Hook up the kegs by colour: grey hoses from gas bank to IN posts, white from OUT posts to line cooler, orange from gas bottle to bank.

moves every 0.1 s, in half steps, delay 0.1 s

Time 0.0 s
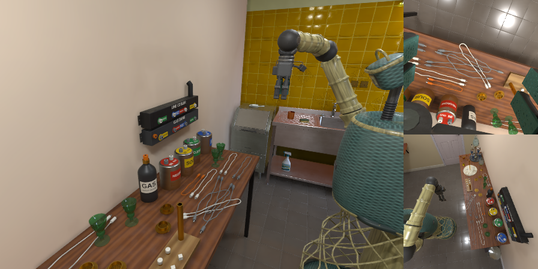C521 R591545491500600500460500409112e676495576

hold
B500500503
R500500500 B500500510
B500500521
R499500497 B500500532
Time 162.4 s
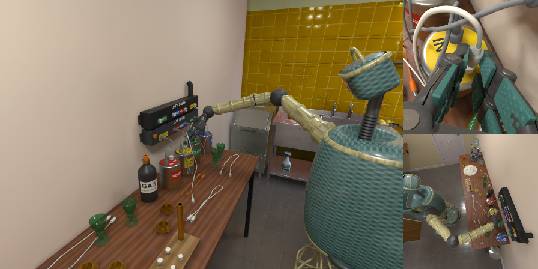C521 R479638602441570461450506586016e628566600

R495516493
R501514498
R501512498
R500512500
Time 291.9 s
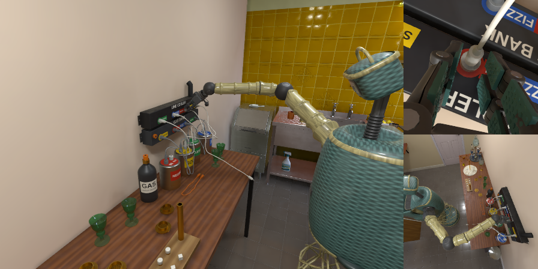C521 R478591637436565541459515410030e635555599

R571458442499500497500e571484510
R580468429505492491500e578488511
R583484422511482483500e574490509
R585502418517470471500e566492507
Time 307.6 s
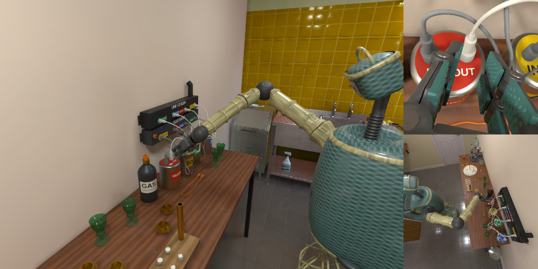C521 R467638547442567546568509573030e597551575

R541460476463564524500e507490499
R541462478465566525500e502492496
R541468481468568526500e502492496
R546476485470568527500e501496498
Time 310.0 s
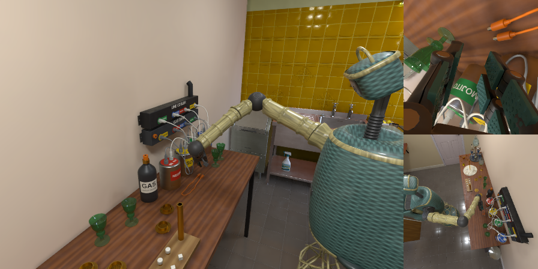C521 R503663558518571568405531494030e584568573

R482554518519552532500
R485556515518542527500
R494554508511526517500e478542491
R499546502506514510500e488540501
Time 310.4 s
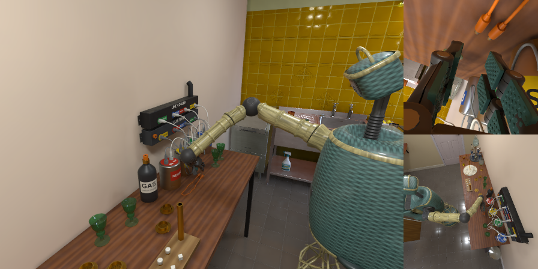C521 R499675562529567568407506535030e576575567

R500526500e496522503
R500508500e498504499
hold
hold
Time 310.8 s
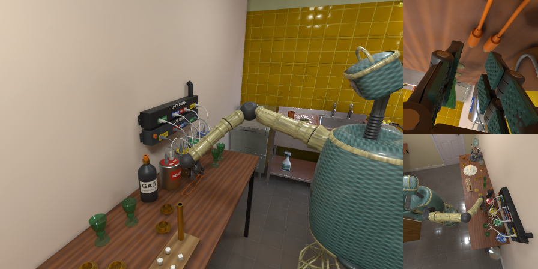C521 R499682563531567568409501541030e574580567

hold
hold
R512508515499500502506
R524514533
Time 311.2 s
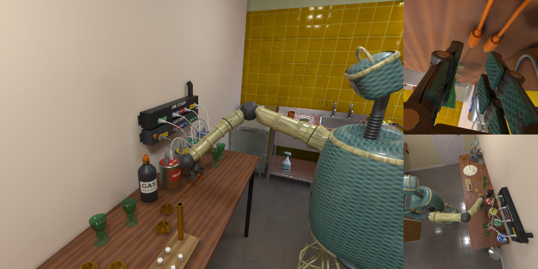C521 R499682562531567568409501541030e574580567

R531520545e526506532
R532522546e528508533
R526528536e518512523
R514528521e509516514
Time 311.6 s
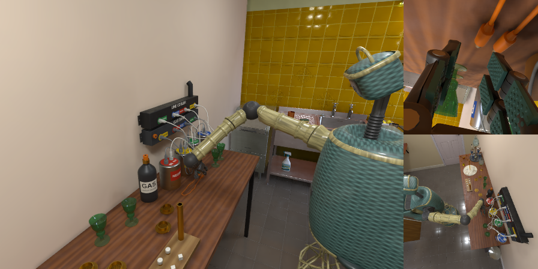C521 R505686571530567567409500541036e579581573

R506528505
R499524502
R488516505
R478506509
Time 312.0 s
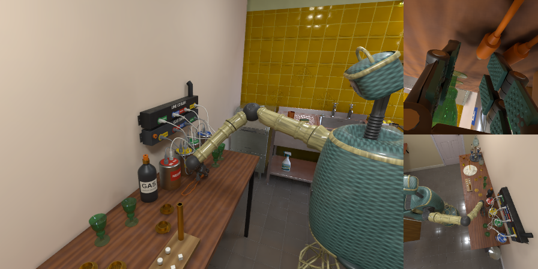C521 R506692574530567568409500541036e579584574

R486500497
R500498482
R502498474
R495500475e489504490
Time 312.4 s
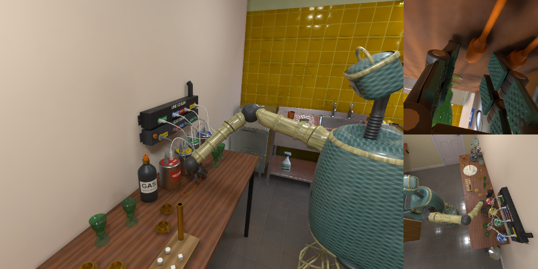C521 R504693573530567568409500541036e577585572

R493502483e494506495
Re498504499
R501500498
hold
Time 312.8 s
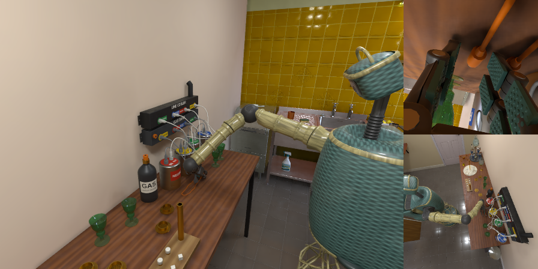C521 R503693570530567568409500541036e576585571

R501500498500500500464
hold
hold
hold
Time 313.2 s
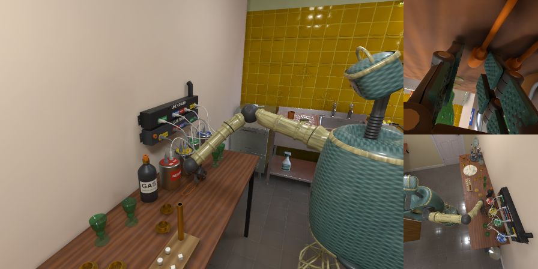C521 R503693570530567568409500541017e576585571

hold
hold
R503478495
R506452488
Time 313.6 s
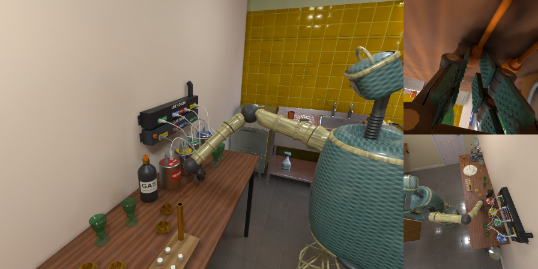C521 R503693570530567568409500541015e576585571

R505424473500496500500e513452500
R502412456499492497500e514450498
R496408437497480494500e510442489
R490412423494466490500e507436481
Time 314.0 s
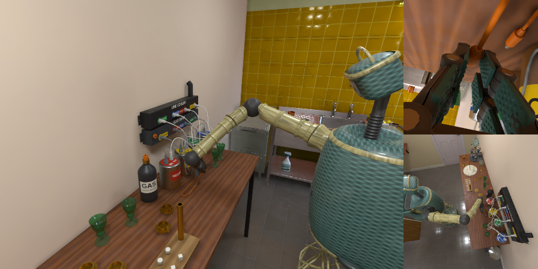C521 R504676563527567569407501536015e579576571

R487416412493456487500e502438474
R484422409494452486500e500440469
R480426408497450485500e496444464
R476426411499450484500e497446462
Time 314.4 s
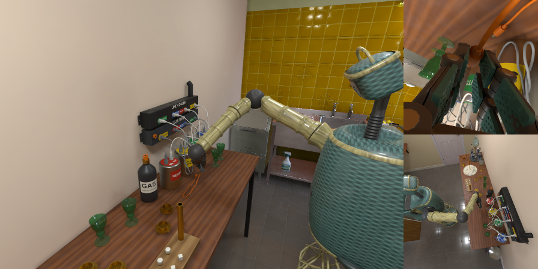C521 R501658544509569572401511503015e580562566

R467420415501450485500e496446460
R457416426504450484500e498448461
R442412443506450485500e500450462
R432414462508450484500e504456466
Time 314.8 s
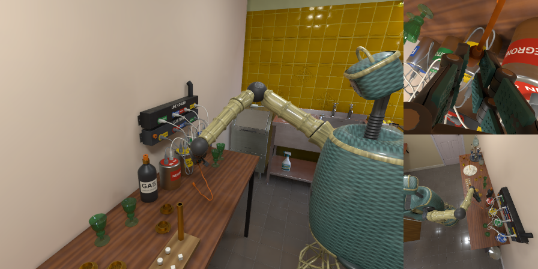C521 R493641526490567573409523466015e580550557

R420414485510450485500e508462475
R411418506512450486500e510470485
R408422522514450487500e511476492
R407428528518452487500e509482496
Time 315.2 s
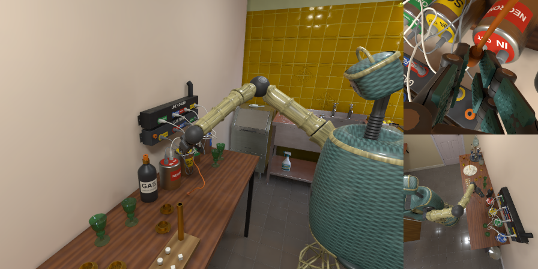C521 R476623524471564571431537438015e581542551

R402432533520454488500e504488493
R399438533519456490500e497496492
R402450533517464493500e489506490
R411464528513474496500e481514485
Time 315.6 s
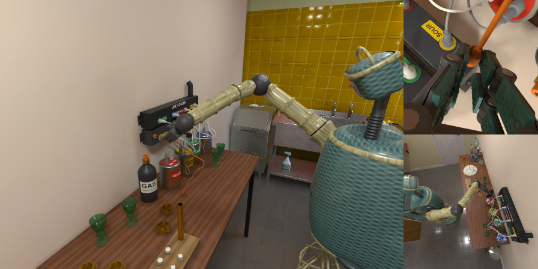C521 R454608530454558567458552426015e581539549

R430478522508486497500e476518485
R450486515504494500500
R473494509
hold
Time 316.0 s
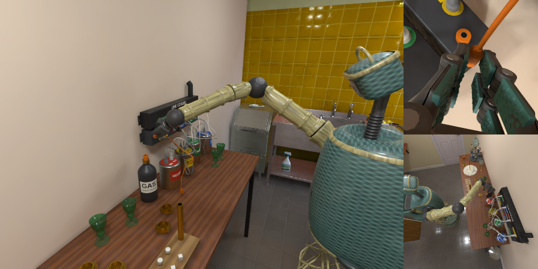C521 R440604534448555566466557425015e577542546

hold
hold
hold
hold
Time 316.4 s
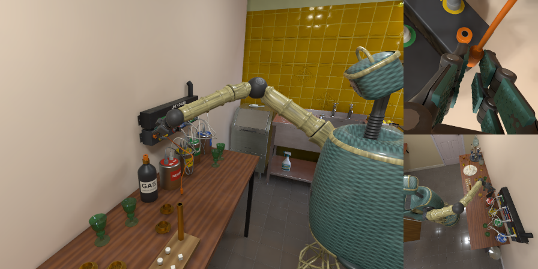C521 R440604534448555566465557425015e576543545

hold
hold
hold
R503514515
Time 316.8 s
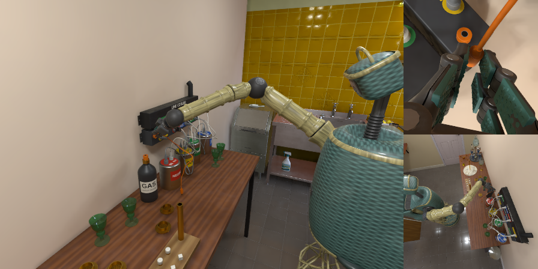C521 R440604534448555566465557425015e576543545

R508528533
R510536546498498499500
R509538548e511520535
R502530539e504522527
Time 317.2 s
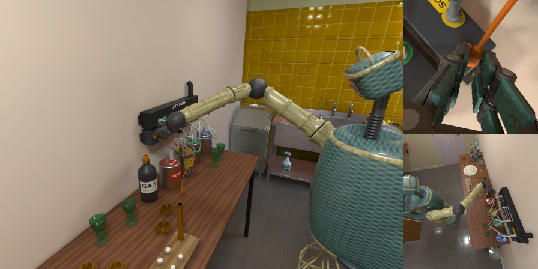C521 R442610542448556565466556425015e578544549

R494518529
R487508516
R486502509
R486500506
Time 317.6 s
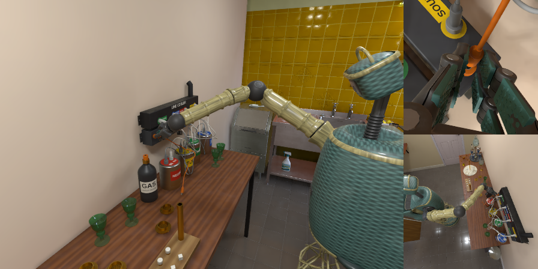C521 R440614547448556565466556424015e578548553

R488500505
R486500506
R484500510501498503500
R486502509
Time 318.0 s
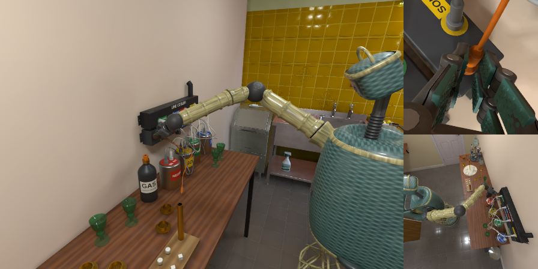C521 R437614549448556565466556424015e576549551

hold
R493502505
hold
hold
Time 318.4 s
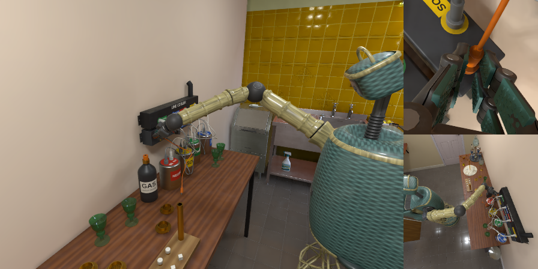C521 R437614549448556565466556424015e576549551

R485502508
R477502513
R471504517e488520501
R471504517501500503500
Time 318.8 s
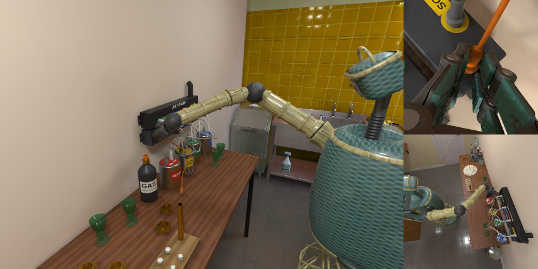C521 R436614549449557565466556424016e575550550

R473504518
hold
hold
hold
R483504511502496505500
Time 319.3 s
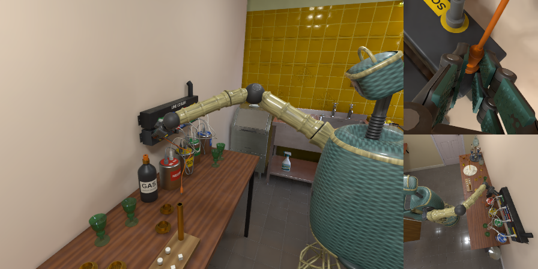C521 R435613549451558565466556425015e573552550

R490502506501498503500
R497500501500500500500
R504500497
R505500496498500499500
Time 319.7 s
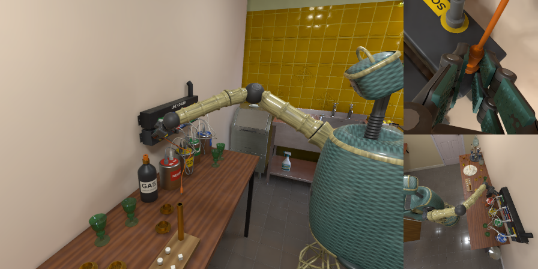C521 R435613549451558565466556425015e574551550

hold
hold
R503500495501500498514
hold
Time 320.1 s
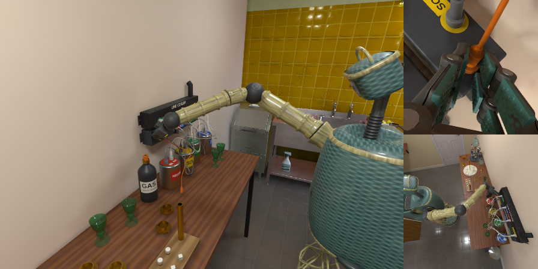C521 R436613549451558565466556424015e574550550

hold
hold
hold
hold
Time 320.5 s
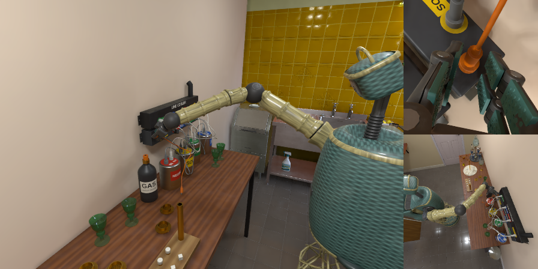C521 R436613549451558565466556425030e574550550

hold
R512486486
R525474468e513478500
R541466447502494492500e522466500
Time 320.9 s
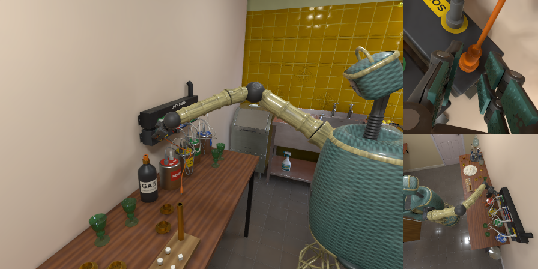C521 R438612547451558565466556425030e575549550

R555466434504486479500e528458499
R565478426509474466500e531454500
R570492421510462454500e530460502
R569514428513454448500e527472505
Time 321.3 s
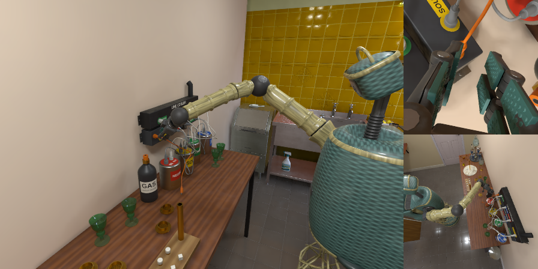C521 R450606533453563561488564424030e581541550

R569534432512450446500e520484508
R561554444511448447500e513498514
R555572454511446449500e506510519
R548586464510444451500e500522522
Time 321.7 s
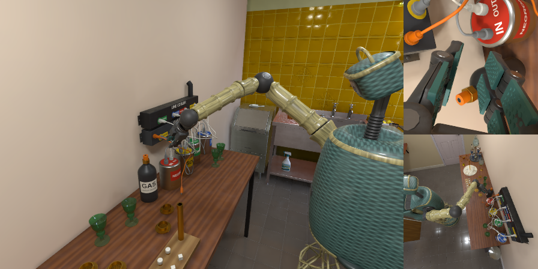C521 R464614519458575552540566437030e585537552

R542592470509442453500e494532524
R537596476507442456500e492538528
R532596481505440460500e492542529
R531598484504438462500e492546529
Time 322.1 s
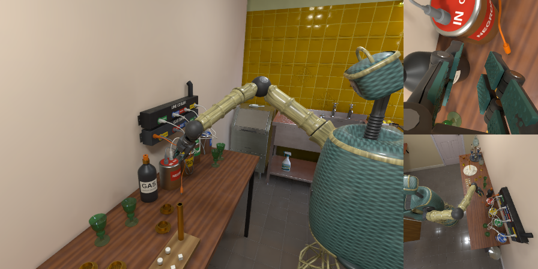C521 R473635513465584540581549469030e584543557

R530598486505438464500e491550527
R529596488504438466500e491554527
R524594492502440470500e491554527
R519592503501450476500e491556527
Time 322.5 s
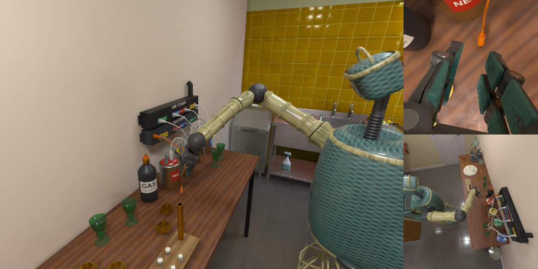C521 R479656511472591529596526513030e582553562

R511582514499462484500
R499558524498478490500
R490532528500490496500
R492512516
